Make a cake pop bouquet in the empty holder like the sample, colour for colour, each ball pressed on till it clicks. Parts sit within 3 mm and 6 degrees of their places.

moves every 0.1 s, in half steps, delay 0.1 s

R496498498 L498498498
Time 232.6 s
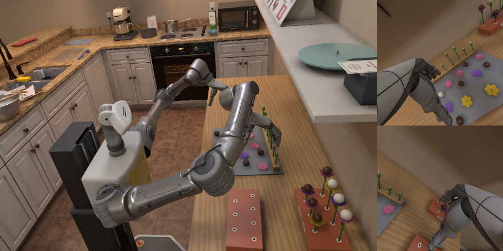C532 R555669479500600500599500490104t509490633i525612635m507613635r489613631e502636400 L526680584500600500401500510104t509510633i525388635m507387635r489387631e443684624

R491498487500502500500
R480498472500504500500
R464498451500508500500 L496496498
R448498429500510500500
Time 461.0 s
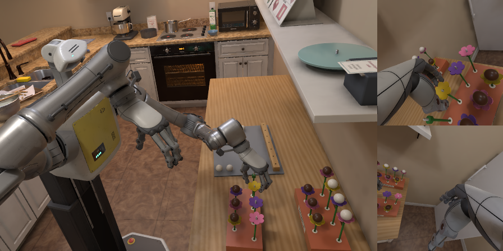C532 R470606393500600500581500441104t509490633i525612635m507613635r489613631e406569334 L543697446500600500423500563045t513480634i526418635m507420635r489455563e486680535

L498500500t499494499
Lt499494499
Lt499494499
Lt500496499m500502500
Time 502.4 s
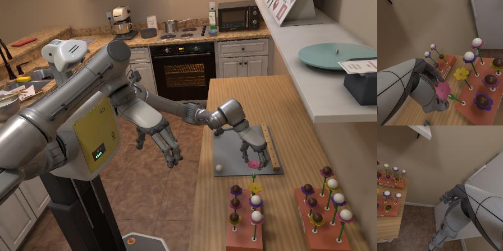C532 R470606393500600500581500441104t509490633i525612635m507613635r489613631e406569334 L546686465500600500423500564045t513481634i526419635m506420636r489454564e488673552

L500506502t499494499
L502520504t499494499
L501530506t499494499
L500532504t499494499
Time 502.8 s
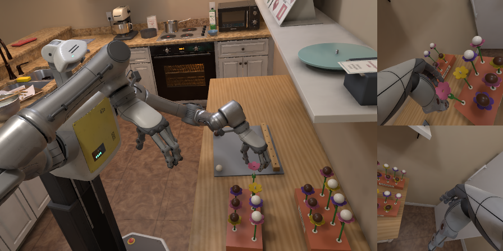C532 R470606393500600500581500441104t509490633i525612635m507613635r489613631e406569334 L547690466500600500423500564045t513481634i526419635m506420636r489454564e487674552

L498528502t499494499
L498522500t499494499
L498518498t499494499
L499514494t499494500
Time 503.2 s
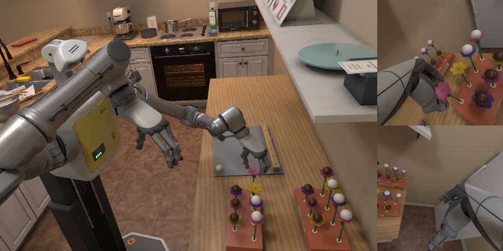C532 R470606393500600500581500441104t509490633i525612635m507613635r489613631e406569334 L547695466500600500423500564045t513481634i526419635m506420636r489454564e485676553

L499510490t499494500
L499508488t499494499
L499506492t499494499
Lt499494499
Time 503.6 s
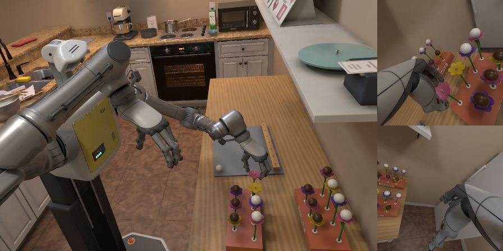C532 R470606393500600500581500441104t509490633i525612635m507613635r489613631e406569334 L547697464500600500423500564045t513481634i526419635m506420636r489454564e485678551

Lt499494499
L498498500t499494499
Lt499494499
Lt500497500i500502500m500502500
L498500502t500500501i500500501m500500501
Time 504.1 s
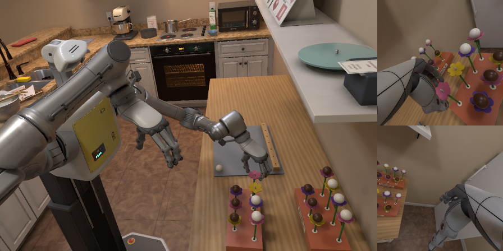C532 R470606393500600500581500441104t509490633i525612635m507613635r489613631e406569334 L547698463500600500423500564045t513481634i526419635m506420636r489454564e485678550

Lt500501500i500499500m500499500
hold
L498490502t500501499i500499499m500499499
L498474502t500501500i500498500m500498500
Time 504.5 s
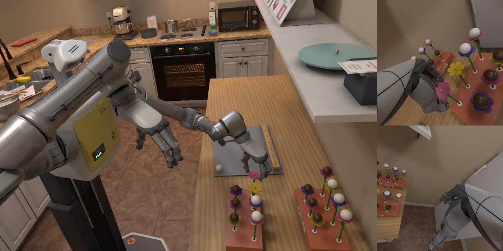C532 R470606393500600500581500441104t509490633i525612635m507613635r489613631e406569334 L547698463500600500423500564048t513483634i526418636m506419636r489454564e485678551

L498456504500498500500t499504500i500495500m500494500
L494446505500496500500i500495500m500493500r500501504
L486448519500494500500t500502500m500495500r500501505
L479462538500490500500r500501505
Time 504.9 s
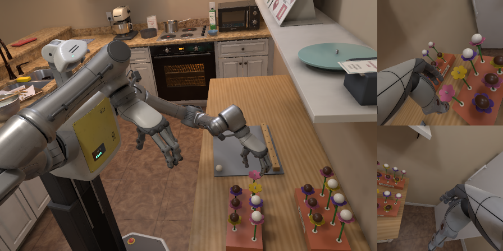C532 R470606393500600500581500441104t509490633i525612635m507613635r489613631e406569334 L546689464501600500422500562057t513486634i526413635m506413636r489455566e487674551

L469488558500486500500i499500500r500501504
L462514569500484502500
L459534577500482502500
L457548579500482500500
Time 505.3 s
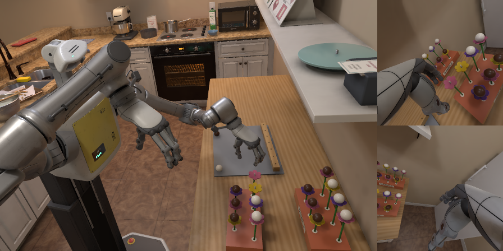C532 R470606393500600500581500441104t509490633i525612635m507613635r489613631e406569334 L539688477500600500416501554058t513486634i525413635m506412636r489456571e479678562

L457558579502480500500
L457562577502480502500
L457562575502480500500
L457564575502480500500
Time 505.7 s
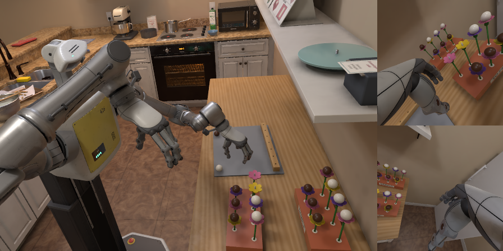C532 R470606393500600500581500441104t509490633i525612635m507613635r489613631e406569334 L530700493500600500409500541058t513486634i525413635m506412636r489456571e462685575

L459564575500480500500
L459564575500482500500
L458562573500484500500
L460558569502484500500
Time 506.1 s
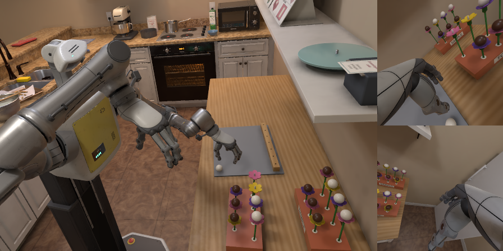C532 R470606393500600500581500441104t509490633i525612635m507613635r489613631e406569334 L521714509501600500404501527058t513486634i525413635m506412636r489456571e443690586

L467550559502486500500
L476536544502490500500
L486522525
L493508509500498500500
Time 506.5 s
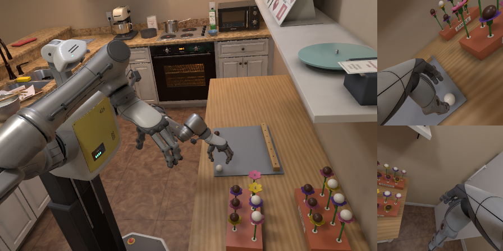C532 R470606393500600500581500441104t509490633i525612635m507613635r489613631e406569334 L515724521500600500402500519058t513486634i525413635m506412636r489456571e431690590

hold
hold
hold
L498510500t501496500i500503500m500504500
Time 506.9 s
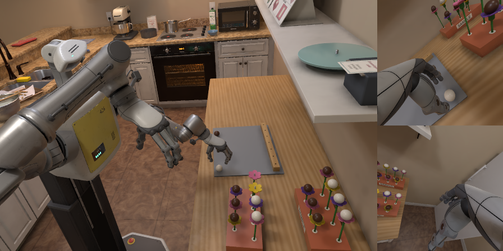C532 R470606393500600500581500441104t509490633i525612635m507613635r489613631e406569334 L515725521500600500402500518058t513486634i525413635m506412636r489456571e430690590

L498522500t501495500i500505500m500505500
L498530500t501495500i500505500m500505500
L498530500t501496500i500505500m500506500
L498528500t501496500i500505500m500505500
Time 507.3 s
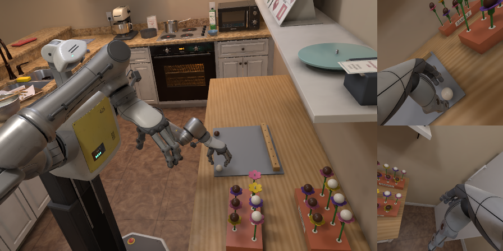C532 R470606393500600500581500441104t509490633i525612635m507613635r489613631e406569334 L515731521500600500402500518046t513481634i525418635m506418636r489456571e428692589

L498522500t501496500i500505500m500506500
L498512500t501496500i500505500m500506500
Lt501496500i500505500m500506500
Lt501496500i500505500m500506500
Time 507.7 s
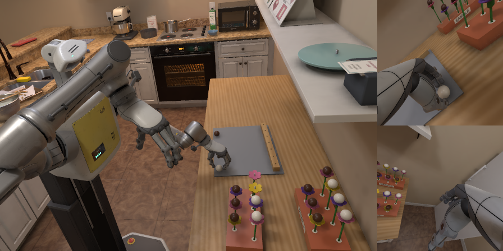C532 R470606393500600500581500441104t509490633i525612635m507613635r489613631e406569334 L515734521500600500402500518034t514476634i525425635m506426636r489456571e427693588

Lt501496500i500505500m500506500
Lt501496500i500505500m500506500
Lt501496500i500505500m500506499
Lt500501500i500505500m500501499
